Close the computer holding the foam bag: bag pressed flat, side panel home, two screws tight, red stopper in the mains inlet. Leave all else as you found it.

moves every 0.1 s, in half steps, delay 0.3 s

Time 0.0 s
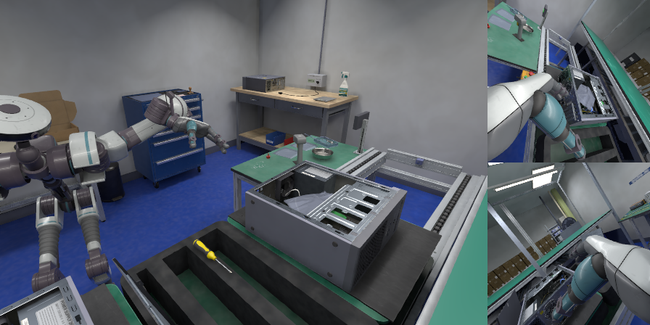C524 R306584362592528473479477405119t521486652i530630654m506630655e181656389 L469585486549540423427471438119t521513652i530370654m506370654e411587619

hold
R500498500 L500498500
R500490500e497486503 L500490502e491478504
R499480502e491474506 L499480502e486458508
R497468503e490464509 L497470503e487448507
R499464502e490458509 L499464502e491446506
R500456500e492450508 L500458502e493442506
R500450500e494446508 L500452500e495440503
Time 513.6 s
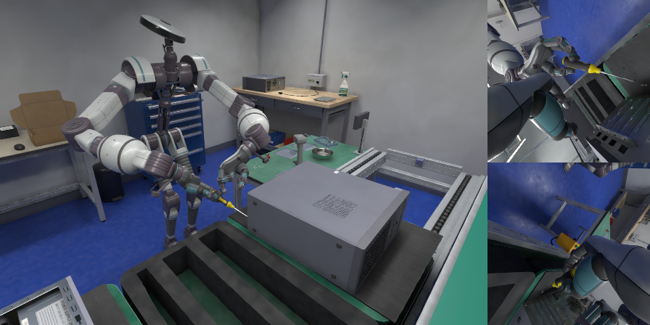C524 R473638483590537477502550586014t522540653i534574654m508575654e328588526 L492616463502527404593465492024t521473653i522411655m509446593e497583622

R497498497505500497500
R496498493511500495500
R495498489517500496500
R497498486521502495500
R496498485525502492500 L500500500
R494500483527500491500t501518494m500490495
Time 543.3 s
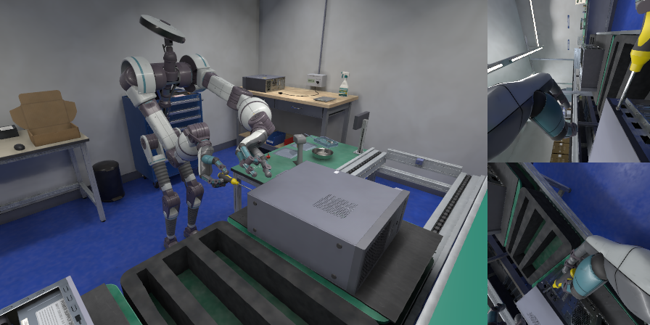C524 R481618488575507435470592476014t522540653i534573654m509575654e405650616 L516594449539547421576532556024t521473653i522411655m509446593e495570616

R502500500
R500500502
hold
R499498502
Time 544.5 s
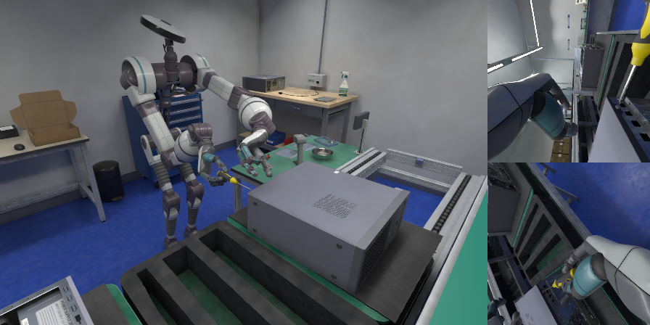C524 R479618490573510433454580461014t522540653i534573654m509575654e387656604 L516594449539547421576532556024t521473653i522411655m509446593e495570616

R505500505420498581500e416494437
R502502501420498581500e419490442
R500504500420498581500
R500502502420498581500
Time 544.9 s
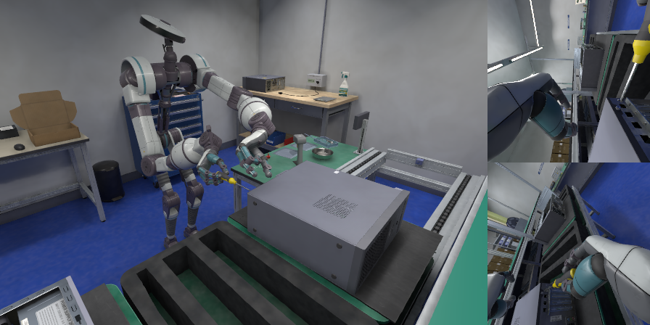C524 R479618491568512427427520435014t522540653i534573654m509575654e369656591 L516594449539547421576532556024t521473653i522411655m509446593e495570616

R500504500418498583500
R500504500418498583500e412450409
R500504498420498583500
R499502496420496581500e416428406
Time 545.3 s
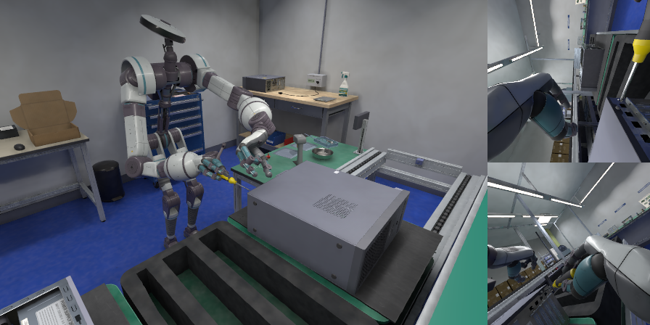C524 R479619491562507422440441447014t522540653i534573654m509575654e353651578 L516594449539547421576532556024t521473653i522411655m509446593e495570616

R499502496420496583500
R497500495420498583500e419406411
R497500495420498583500
R496496493421498585500
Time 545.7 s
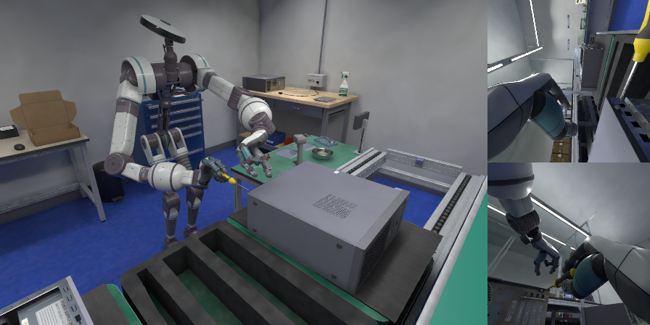C524 R479619491561498421491400496014t522540653i534573654m509575654e336637559 L516594449539547421576532556024t521473653i522411655m509446593e495570616

R499498494423498584500e432392429
R499496494423496584500
R499494496421496585500
R497492497421498585500
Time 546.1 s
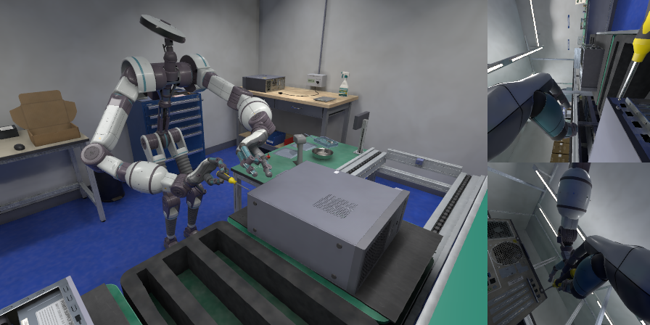C524 R479620491564490424547427549014t522540653i534573654m509575654e321617544 L516594449539547421576532556024t521473653i522411655m509446593e495570616

R497490497421500585500
R499490496423500584500
R501490498423500586500e513386447
R502490500423500586500e531400453
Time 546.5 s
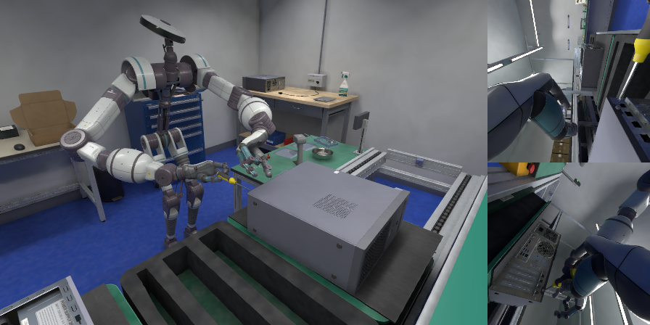C524 R478620491571488431570502572014t522540653i534573654m509575654e313598535 L516594449539547421576532556024t521473653i522411655m509446593e495570616

R503494503425500585500
R505492503424502584500
R505492503423502584500
R507492504423502584500
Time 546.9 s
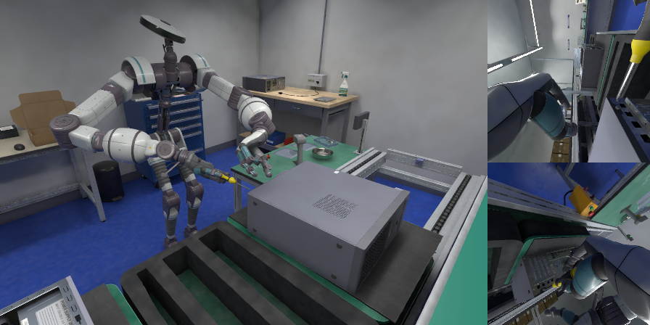C524 R478620490577495436545576547014t522540653i534573654m509575654e318580526 L516594449539547421576532556024t521473653i522411655m509446593e495570616

R507494504423502584500
R510496506445504560500
R511496501480504520500t501519494
R508498500503502497500
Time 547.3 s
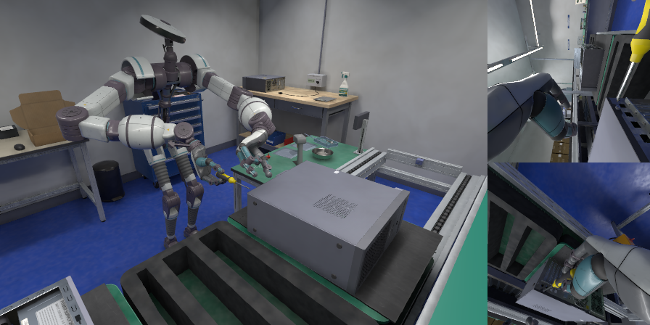C524 R478619490577504437488599493014t522540653i534573654m509575654e335574521 L516594449539547421576532556024t521473653i522411655m509446593e495570616

hold
R500500502501502498500
hold
hold
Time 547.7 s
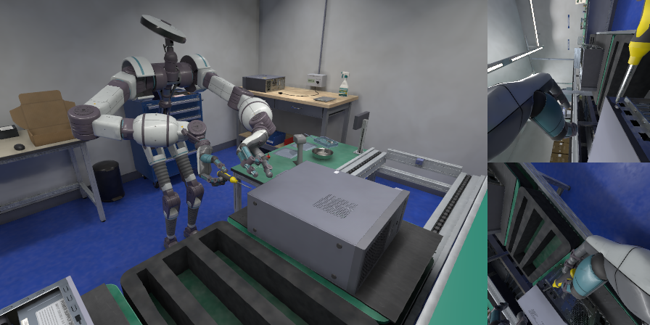C524 R479618490576507435473594478014t522540653i534573654m509575654e340574520 L516594449539547421576532556024t521473653i522411655m509446593e495570616

R502500500
hold
hold
hold
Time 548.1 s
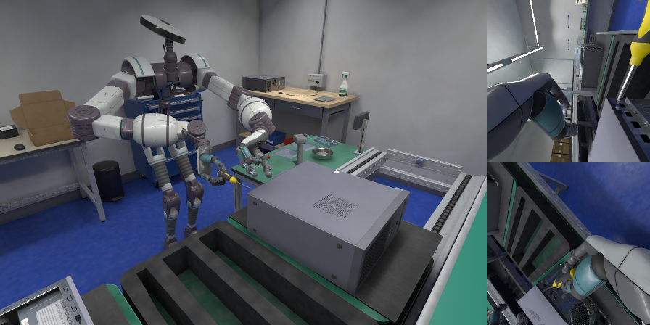C524 R479619490575507434473594479014t522540653i534573654m509575654e340574520 L516594449539547421576532556024t521473653i522411655m509446593e495570616

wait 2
R500502500
R500504500
R501504498
R503502497
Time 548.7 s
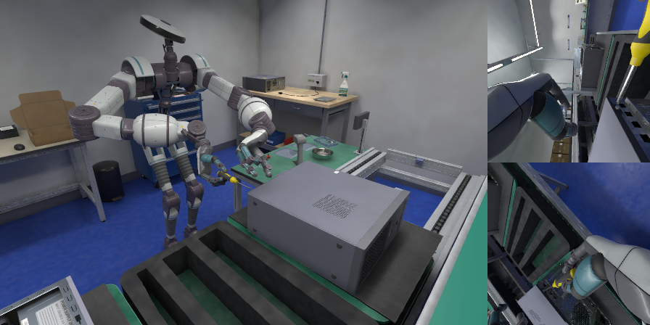C524 R479619490575507434473594479014t522540653i534573654m509575654e340574521 L516594449539547421576532556024t521473653i522411655m509446593e495570616

R505500497
R505500497
R505500495
R503500497
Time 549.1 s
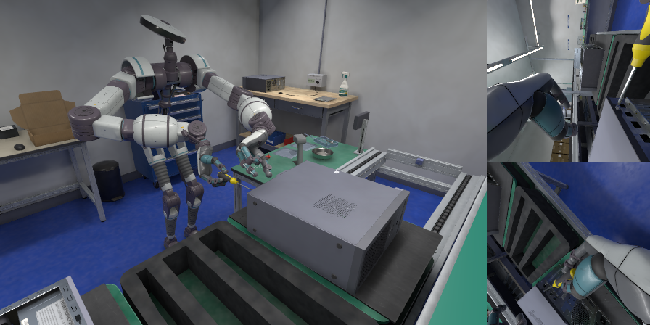C524 R480619490575507434473594479014t522540653i534573654m509575654e341574521 L516594449539547421576532556024t521473653i522411655m509446593e495570616

R503498497
R503498497
hold
hold
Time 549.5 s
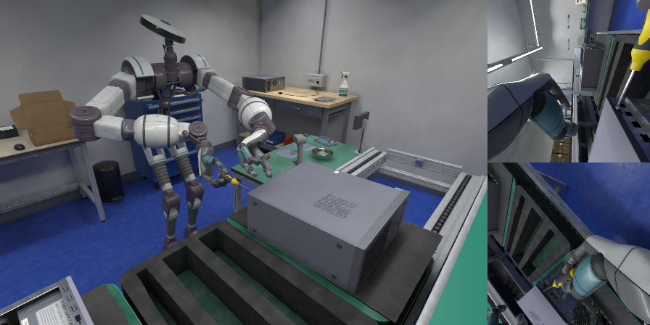C524 R480619489575507434473594479014t522540653i534573654m509575654e342574521 L516594449539547421576532556024t521473653i522411655m509446593e495570616

hold
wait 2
R503502497533498467500e462500504
R503504495565498434500
R496500491578500420500
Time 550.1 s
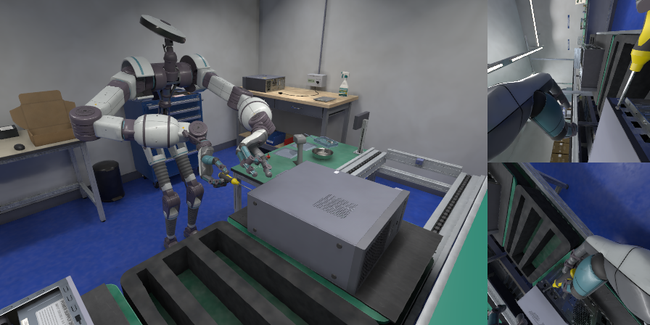C524 R481619489575507435475595481014t522540653i534573654m509575654e342574521 L516594449539547421576532556024t521473653i522411655m509446593e495570616

R498502492580498417500
R500504494579496415500
R501504496577496416500
R501502496577498416500
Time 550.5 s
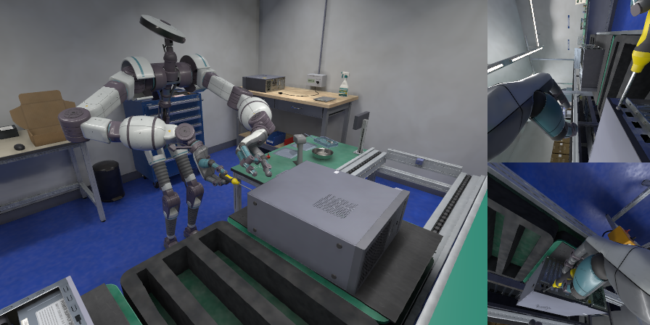C524 R481620489576500435524593529014t521540653i534573654m509575654e325578524 L516594449539547421576532556024t521473653i522411655m509446593e495570616

R503504495579498415500
R503504497577498416500e498556523
R503502497577498414500
R503502497577500414500
